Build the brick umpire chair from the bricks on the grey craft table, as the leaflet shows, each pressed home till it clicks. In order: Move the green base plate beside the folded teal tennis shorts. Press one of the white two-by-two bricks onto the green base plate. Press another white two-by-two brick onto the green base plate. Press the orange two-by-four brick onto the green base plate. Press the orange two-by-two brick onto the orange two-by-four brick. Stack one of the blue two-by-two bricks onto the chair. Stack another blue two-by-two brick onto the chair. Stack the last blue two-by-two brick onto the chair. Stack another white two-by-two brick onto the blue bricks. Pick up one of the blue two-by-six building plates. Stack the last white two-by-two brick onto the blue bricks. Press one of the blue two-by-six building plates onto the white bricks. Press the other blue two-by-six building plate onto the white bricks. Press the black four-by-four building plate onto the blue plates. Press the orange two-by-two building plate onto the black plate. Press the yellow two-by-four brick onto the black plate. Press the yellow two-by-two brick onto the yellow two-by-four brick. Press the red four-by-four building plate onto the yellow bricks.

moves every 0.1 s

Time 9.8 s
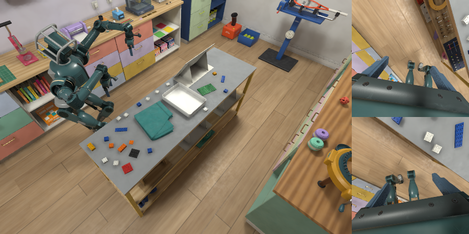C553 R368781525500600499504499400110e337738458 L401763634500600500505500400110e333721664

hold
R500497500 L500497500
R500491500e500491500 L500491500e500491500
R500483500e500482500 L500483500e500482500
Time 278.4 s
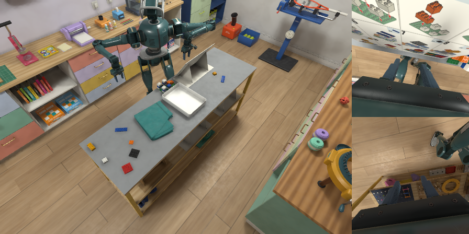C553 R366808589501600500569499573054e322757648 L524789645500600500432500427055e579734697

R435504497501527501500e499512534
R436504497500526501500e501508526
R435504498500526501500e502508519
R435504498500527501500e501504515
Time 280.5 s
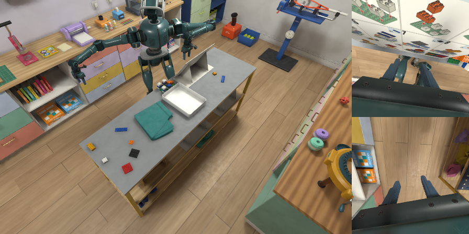C553 R281818589500600500590500457054e322760652 L525789646500600500431500428055e581734697

B486518484
B483521481
B481525477
B479528475
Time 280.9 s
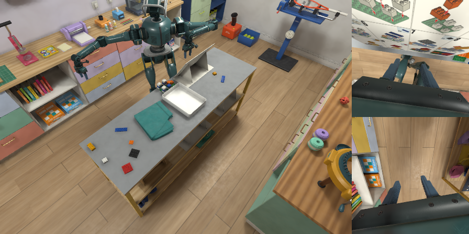C553 R281818606500600500588500452054e326760670 L527789651500600500428500431055e586734699

B476531472
B474533470
B474535468
B473537467
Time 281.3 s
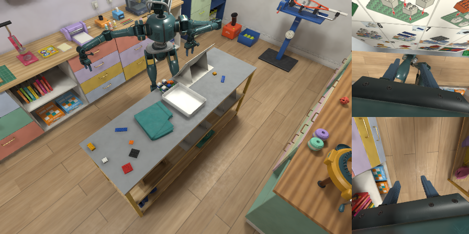C553 R284818641500600500583500444054e334760697 L533789660500600500421500439055e596734702

B472538466
B471537466
B471537465
B472536467
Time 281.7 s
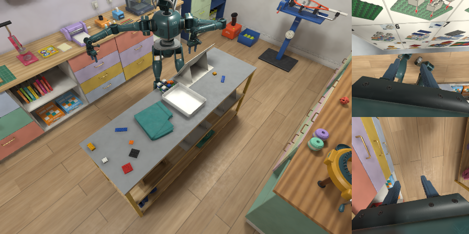C553 R290818676500600500576500435054e346760727 L540789669500600500415500448055e607734704

B473536468
B475534469
B476532471
B478529474
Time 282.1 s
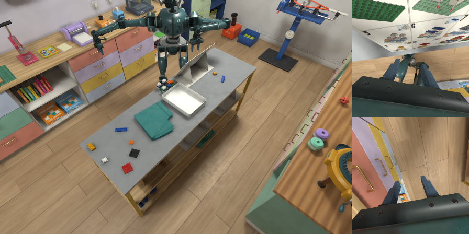C553 R298818704500600500570500429054e359760752 L546789676500600500411500455055e617734704

B480525477
B484521480
B486518483
B489513488
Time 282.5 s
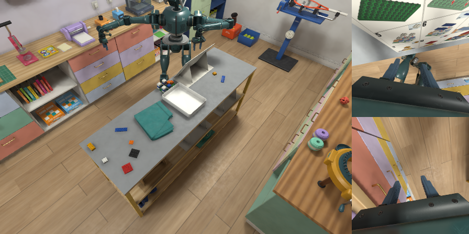C553 R307818727500600500565500424054e369760768 L552789681500600500408500462055e624734704

B493509492
B497505495
hold
hold
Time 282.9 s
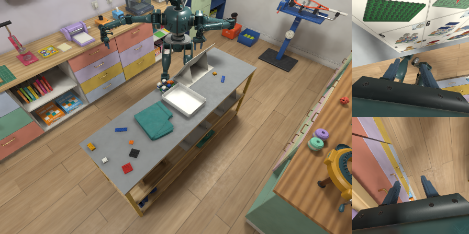C553 R309818732500600500564500423054e372760772 L553789682500600500407500463055e625734704

hold
hold
hold
L501485500500502500500
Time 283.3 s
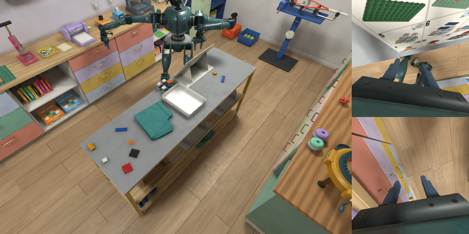C553 R309818732500600500564500423054e372760772 L553789682500600500407500463055e625734704

L504468500500504500500
L511457501500505500500
L520452503500506500500
L535460505500506499500
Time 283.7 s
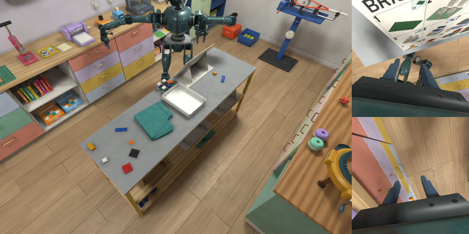C553 R309818732500600500564500423054e372760772 L560768683499600499404499472055e627730709

L550471506500507499500
L559488507501507500500
L563503508501507500500
L563514508500508499500
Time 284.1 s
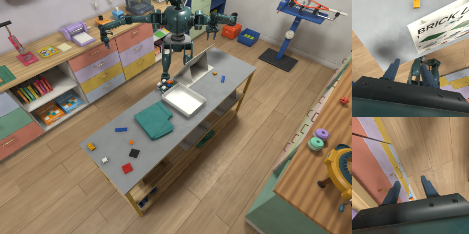C553 R309818732500600500564500423054e372760772 L586765687499600500402499482055e636740730

L561520506500508499500
L560525501500507499500
L557528495500507499500
L552532484500507499500
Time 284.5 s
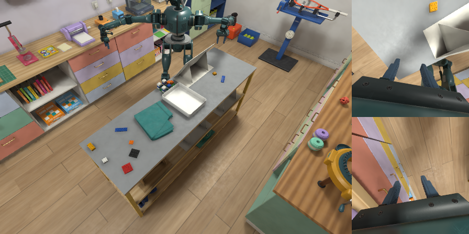C553 R309818732500600500564500423054e372760772 L611776687498600500400498493055e637750751

L545534472500507499500
L533535459500507499500
L520534449500508499500
L506531444500508499500
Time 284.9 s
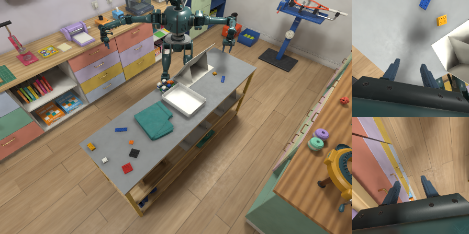C553 R309818732500600500564500423054e372760772 L624790668498600501400498505055e637747744

L497529441499507499500
L491527440499507499500
L488525440499507499500e483491442
L486525440499507499500
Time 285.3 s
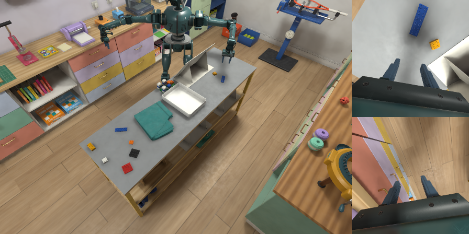C553 R309818732500600500564500423054e372760772 L621801642499600500401499515055e633743719

L487524441499507499500
L487527447500507500500
L489528455499506499500
L493527468499505499500
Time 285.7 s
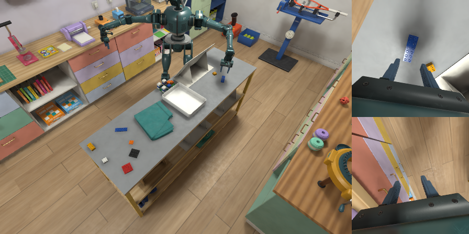C553 R309818732500600500564500423054e372760772 L616812621499600501403499525055e621745696

L495524479499504499500
L498515490
L500506497
hold
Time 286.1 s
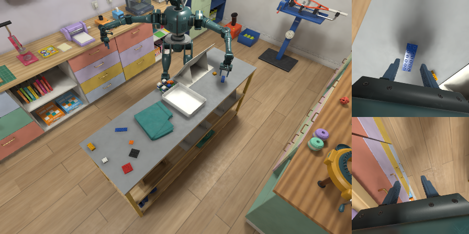C553 R309818732500600500564500423054e372760772 L615818617500600500404500527055e616748691

hold
L502513500
L503525501
L502525500
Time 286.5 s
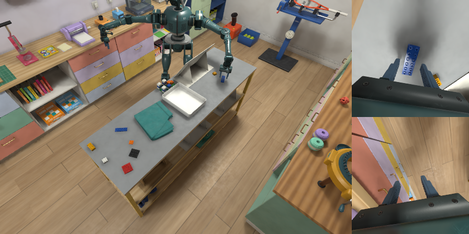C553 R309818732500600500564500423054e372760772 L616825617500600500404500527055e615751690

L501518500
L500511500
L500506500
hold
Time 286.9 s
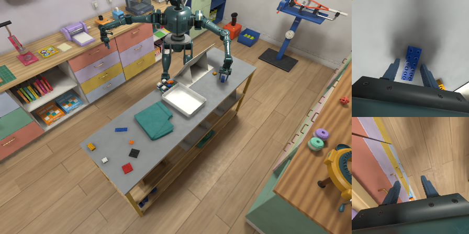C553 R309818732500600500564500423054e372760772 L616829617500600500404500527055e614754689

hold
L500500500500500500468
hold
hold
hold
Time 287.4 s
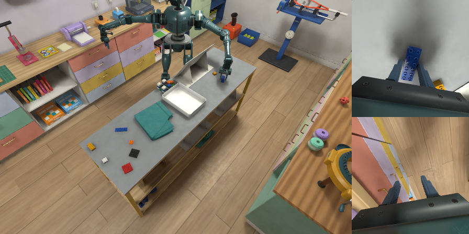C553 R309818732500600500564500423054e372760772 L616829617500600500404500527035e614754689

hold
hold
hold
hold
R500492500 L500492500e501493500
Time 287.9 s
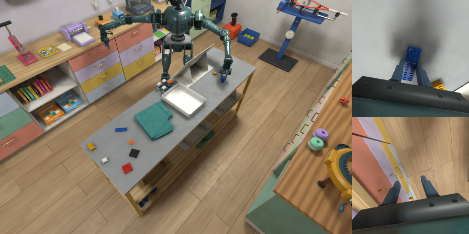C553 R309818732500600500564500423054e372760772 L616829617500600500404500527031e614754689

R500484499 L500482500
R500483499 L499466501
R501486500 L499452502
R500492500 L497443503
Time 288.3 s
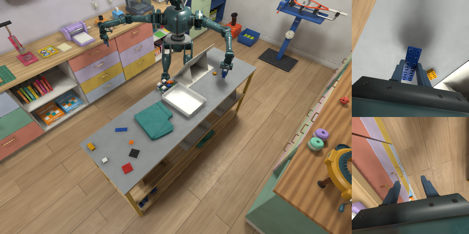C553 R309811732500600500564500423054e372758773 L616814617500600500404500527031e617747692

L496441505e506477508
R500500500 L494441507e504475506
L492441509e503477507
R500500500 L489443512e503480508
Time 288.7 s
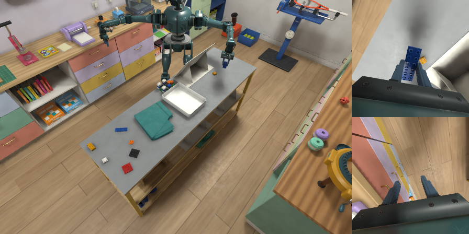C553 R309810732500600500564500423054e372758773 L613785621500600500404500527031e619737695

L486444516e503481508
L482448520e503483508
L478451524e504484510
L472458530
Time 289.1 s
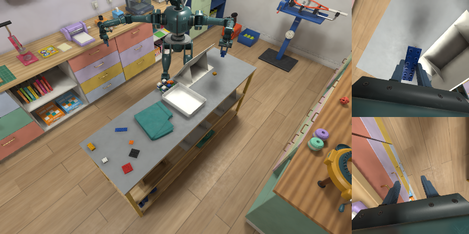C553 R309810732500600500564500423054e372758773 L604762630500600499404500527031e621729700

L468466536
L464476540501501500500
L461484542
L460493543
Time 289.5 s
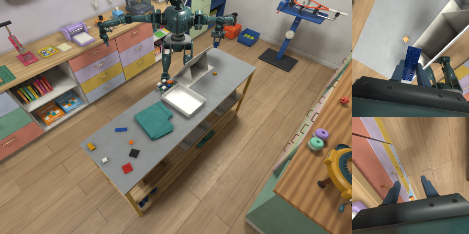C553 R309810732500600500564500423054e372758773 L587752647500600499404501528031e624726705

L459500544e505497510
L459507544
L459512543
L461520541
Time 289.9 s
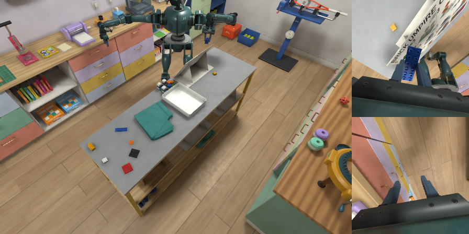C553 R309810732500600500564500423054e372758773 L569756666501600499404501528031e626726708

L463528539
L468538535
L474546529e499506496
L482549519
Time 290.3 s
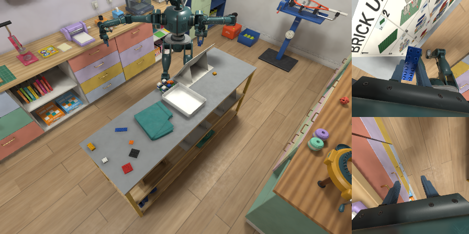C553 R309810732500600500564500423054e372758773 L556773679501600500404501528031e625727707

L488547512
L493539506
L497529503
L499515502
